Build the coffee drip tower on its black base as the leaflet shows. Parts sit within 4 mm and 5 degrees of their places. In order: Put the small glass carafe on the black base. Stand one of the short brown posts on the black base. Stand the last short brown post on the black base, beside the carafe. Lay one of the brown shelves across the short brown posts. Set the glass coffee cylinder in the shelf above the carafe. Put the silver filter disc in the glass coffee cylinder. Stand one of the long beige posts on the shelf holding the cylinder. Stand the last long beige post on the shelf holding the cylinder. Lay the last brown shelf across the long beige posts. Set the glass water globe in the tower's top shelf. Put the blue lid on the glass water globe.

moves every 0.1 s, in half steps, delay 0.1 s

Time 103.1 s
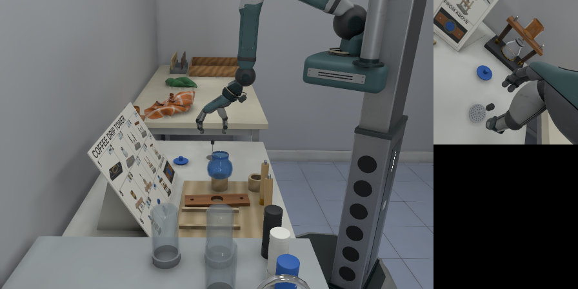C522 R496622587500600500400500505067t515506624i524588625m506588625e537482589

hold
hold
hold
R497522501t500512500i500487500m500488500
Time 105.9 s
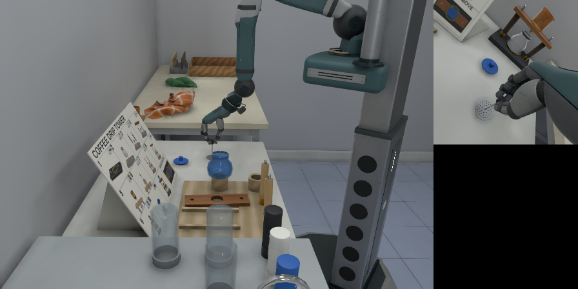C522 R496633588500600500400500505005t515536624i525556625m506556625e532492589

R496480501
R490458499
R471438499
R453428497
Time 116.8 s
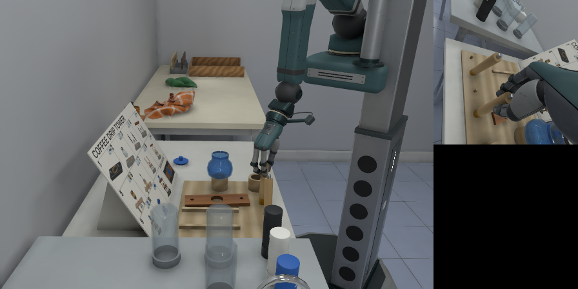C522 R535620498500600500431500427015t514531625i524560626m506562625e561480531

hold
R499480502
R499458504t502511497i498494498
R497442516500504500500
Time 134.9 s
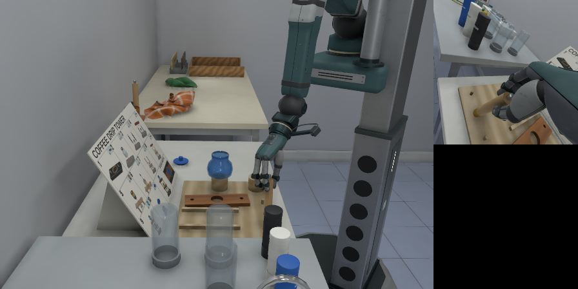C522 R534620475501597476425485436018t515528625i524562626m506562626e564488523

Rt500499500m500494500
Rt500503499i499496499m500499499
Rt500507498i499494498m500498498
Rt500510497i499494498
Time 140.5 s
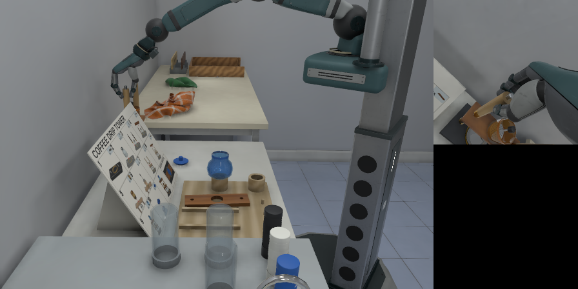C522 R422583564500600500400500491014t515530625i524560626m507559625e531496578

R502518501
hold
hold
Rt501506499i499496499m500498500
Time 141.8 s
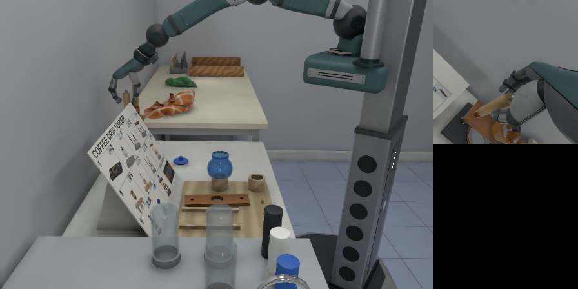C522 R422586564500600500400500491036t515521624i524572626m507572625e530498578

R500488500
R500470500
R500452500
R500442500
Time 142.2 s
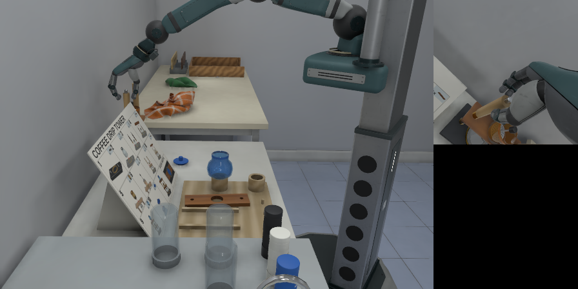C522 R422582564500600500400500491034t515522624i524571625m507571625e531496578

R508444490500498500500
R523456474502494501500
R541472452506484502500
R555488434510476503500
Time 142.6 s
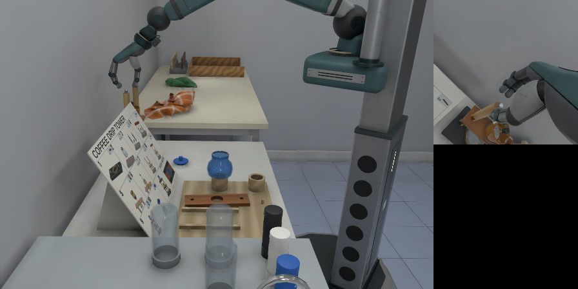C522 R425572560500600501401500488034t515522624i524571625m507571625e534488577

R561500427513470506500
R559510429513468506500
R555514434515468507500
R552518437515468507500
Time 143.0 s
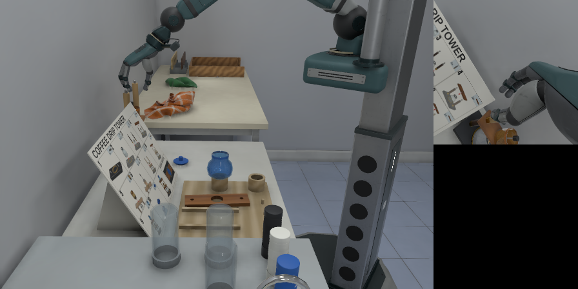C522 R437573547494599509406497467034t515522624i524571625m507571625e540478571

R551522439515468507500
R549524440515468507500
R548526444515468507500
R545528447514470509500
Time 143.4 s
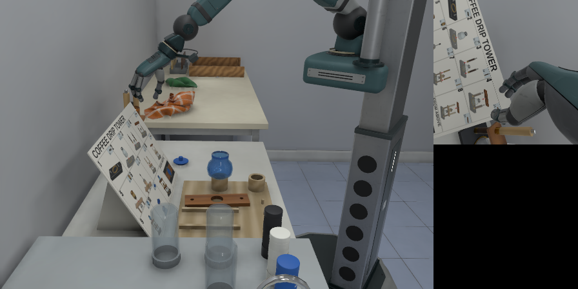C522 R447577535485597518416497445034t515522624i524571625m507571625e544474566

R545530447514468509500
R545534447513468511500
R546540448513470511500
R547550446512472508500
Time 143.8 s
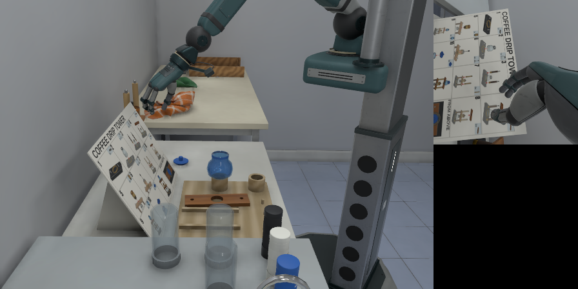C522 R455584524474594523431498428034t515522624i524571625m507571625e547474560

R543550451509478505500
R534544461503486503500
R523528474
R513514487500498500500
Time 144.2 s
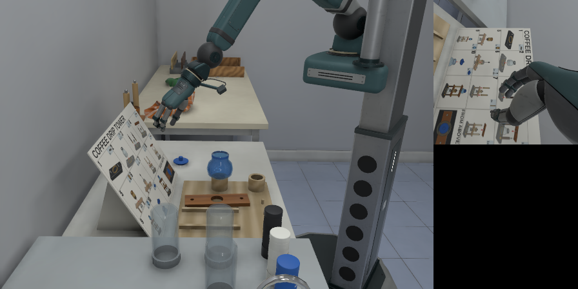C522 R463593515467591524441500419034t515522624i524571625m507571625e547477554

hold
hold
hold
R500498500500500500500 B500500498
B500500491
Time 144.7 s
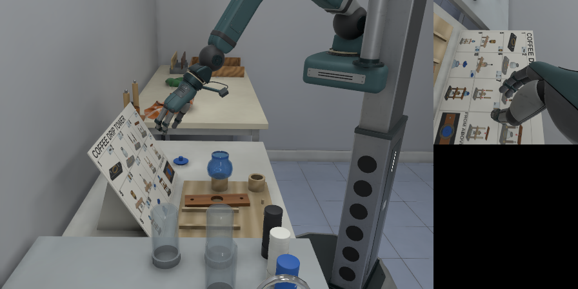C522 R464594514467591523442500419034t515522624i524571625m507571625e547478553

B500500479
R499500502 B500500467
R499500504 B500500457
B500500448
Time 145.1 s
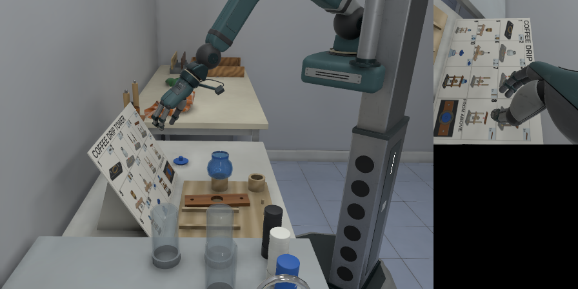C522 R460594526468591526437500423034t515522624i524571625m507571625e545478557

R500500502 B500500439
B500500432
B500500426
R500498502 B500500421
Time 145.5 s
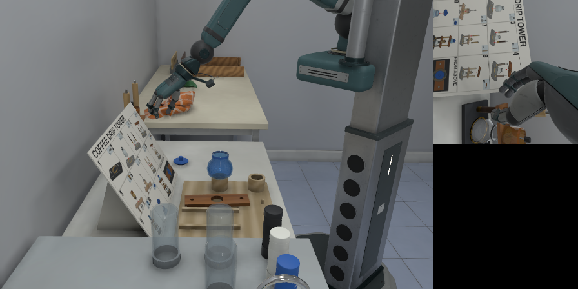C522 R453594556474591531424500435034t515522624i524571625m507571625e543478571

B500500418
B500500417
B500500418
B500500419
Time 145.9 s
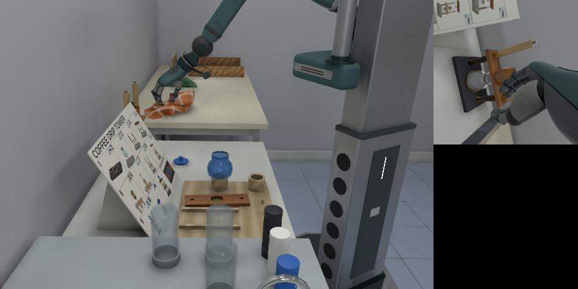C522 R453594597482591537411500455034t515522624i524571625m507571625e544478590

B500500422
B500500427
B500500435
B500500442
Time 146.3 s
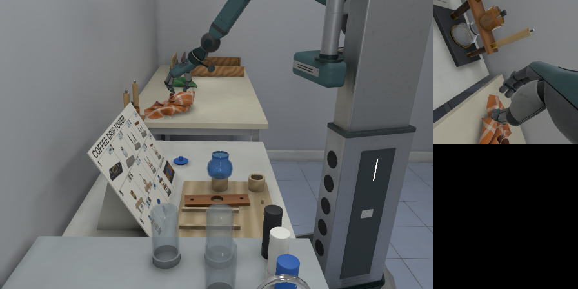C522 R462594634490591540403500476034t515522624i524571625m507571625e549478607

R502500499 B500500451
B500500460
R499500498 B500500471
B500500482
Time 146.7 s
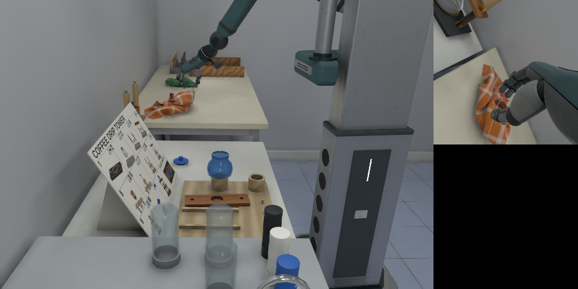C522 R471594656496591541401500489034t515522624i524571625m507571625e555478618

R498500497
hold
hold
hold
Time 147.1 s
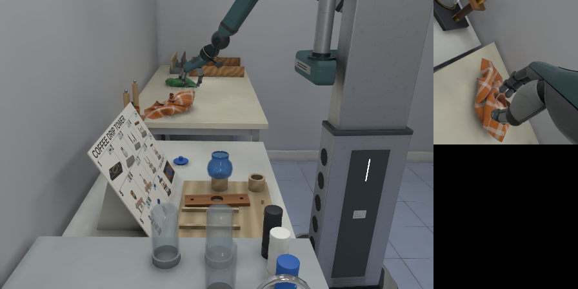C522 R473594658496591540400500491034t515522624i524571625m507571625e556478620

hold
B498500500
B493500499
B486500499
B478500499
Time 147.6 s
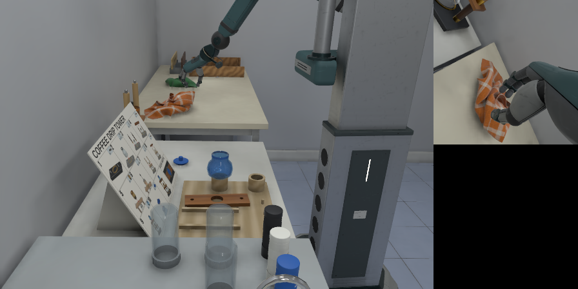C522 R473594657496591540400500491034t515522624i524571625m507571625e556478619

B471500499
B465500499
B459500498
B452500498
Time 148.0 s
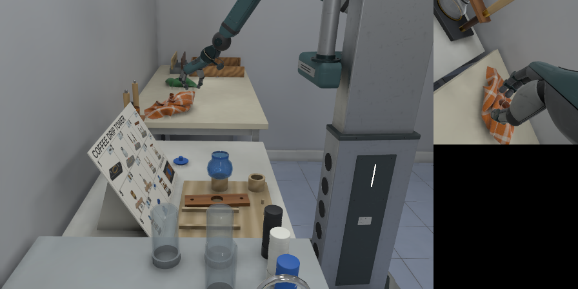C522 R474594646496591540400500492034t515522624i524571625m507571625e557478608

B447500498
B442500498
B437500497
B433500497
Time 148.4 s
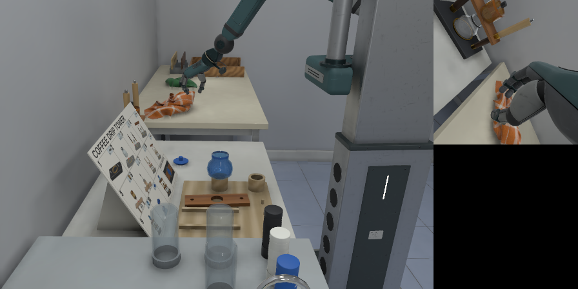C522 R476594629497591541400500492034t515522624i524571625m507571625e559478587

B430500497
B428500497
B426500497
B425500497
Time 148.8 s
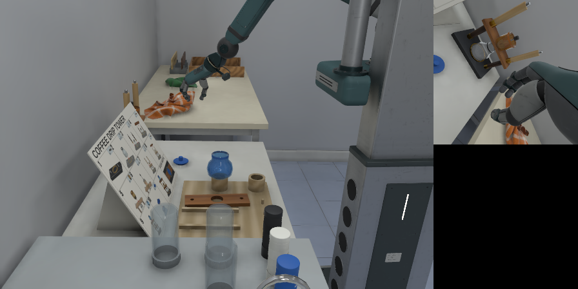C522 R479594598497591541400500493034t515522624i524571625m507571625e562478559

B424500497
B424500497
B425500497
R500500500 B427500497
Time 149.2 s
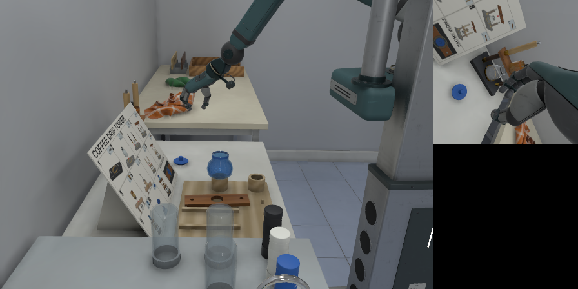C522 R482594568497591541400500494034t515522624i524571625m507571625e564478528

B430500497
B433500497
B437500497
B441500498
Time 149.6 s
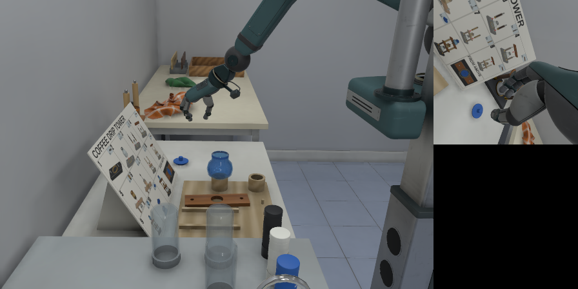C522 R484594539498591541400500494034t515522624i524571625m507571625e566478499

B446500498
B451500498
B457500498
B464500499
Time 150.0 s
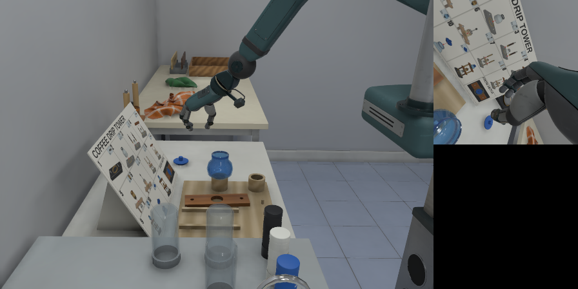C522 R486594517498591541400500495034t515522624i524571625m507571625e568478476

B471500499
B477500499
B484500499
B491500500
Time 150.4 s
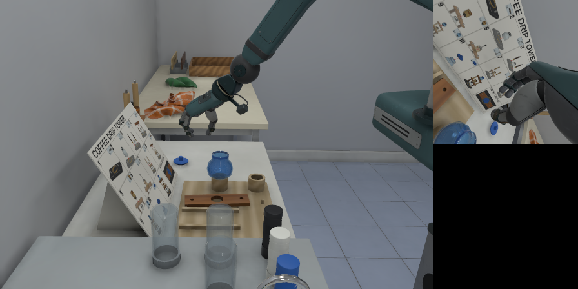C522 R487594505498591541400500495034t515522624i524571625m507571625e569478463

hold
hold
hold
hold
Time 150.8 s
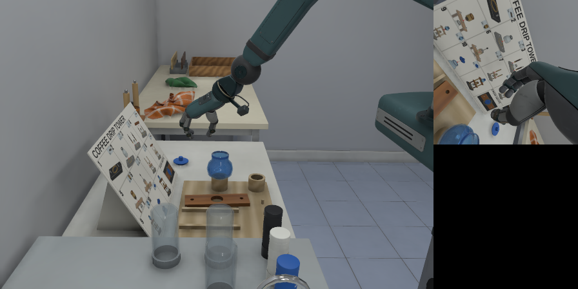C522 R487594503498591541400500496034t515522624i524571625m507571625e569478461

R501516497 B500500500
R499538496
R497562492500498500500
R497578488
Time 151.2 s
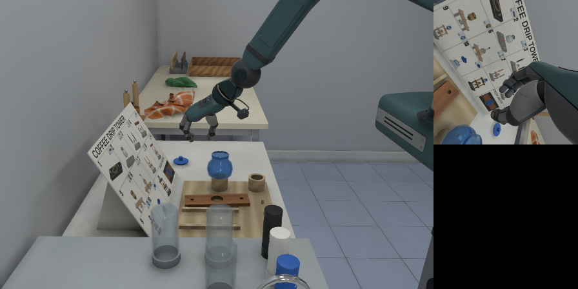C522 R487596502498591541400500495034t515522624i524571625m507571625e567480461

R498590487500498500500
R497594488500498500500
R497594488500498500500
R497586485500498500500
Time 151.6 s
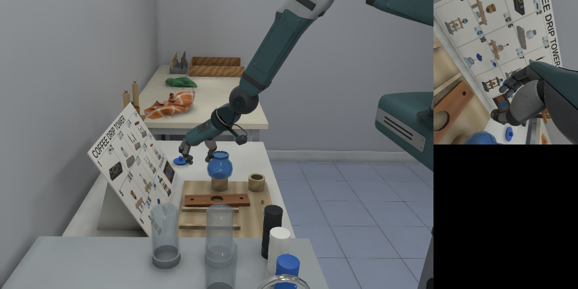C522 R486616500498591540400500494034t515522624i524571625m507571625e561493463

R498568487
R499550491501498502500
R498526497
hold
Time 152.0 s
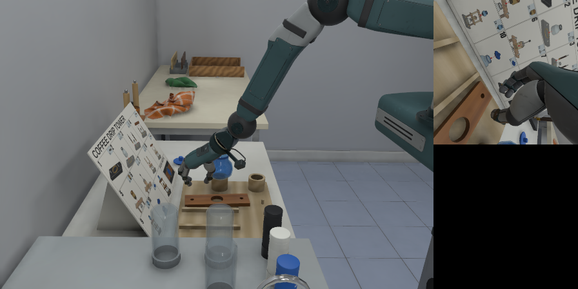C522 R486631498497591540400500493034t515522624i524571625m507571625e558506464

hold
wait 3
R503500501
hold
hold
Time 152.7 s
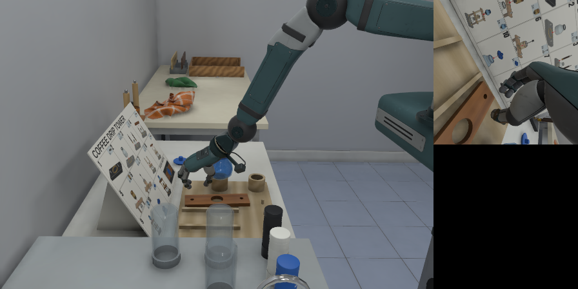C522 R486632498497591541400500492034t515522624i524571625m507571625e558507464

hold
Rt500499500i500502500
Rt500492501i499510502m499492496
Rt500480502i496523502m498479479
Rt500473500i495528499m499473459
Rt500474497i494524496m501481459
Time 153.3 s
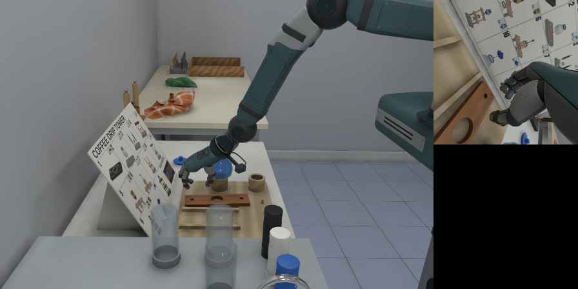C522 R486632498497591541400500492043t515514626i522582628m505562619e558507464

Ri495513496
Rt500491498m501500488
Rm500500495
Rm500500496
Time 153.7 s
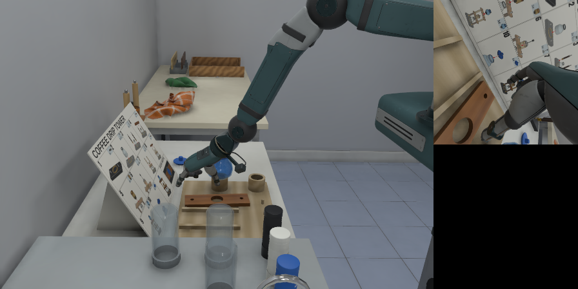C522 R486632498497591541400500492070t515489623i516605624m506543578e558507464

Rm500500498
hold
hold
R500516500t500504501i499496501
R501534502t500507502i499491502
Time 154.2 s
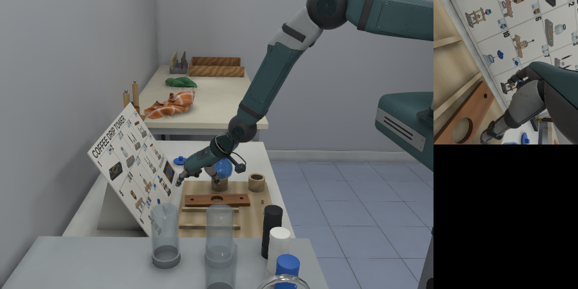C522 R486632498497591541400500492072t515488623i516605624m506544574e558507464

R501550502t500511503i500487503m500500498
R501556502t500504501i500495501m500499500
R500548500t500506501i500495501m500500499
R500534500t500507501i500493501m500500497
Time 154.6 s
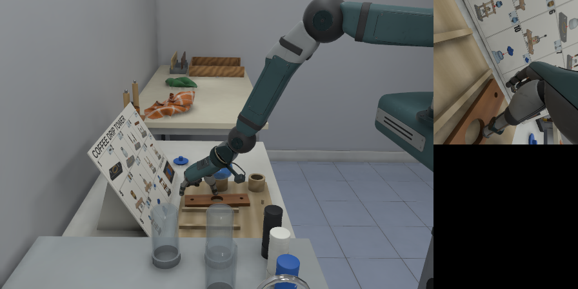C522 R486641498497591541400500493057t515496625i515594626m506544573e557515464

R500518500t500499499i500503499m500500501
Ri500506499
R502502499t500495498i500508498
Rt500496499i500503500
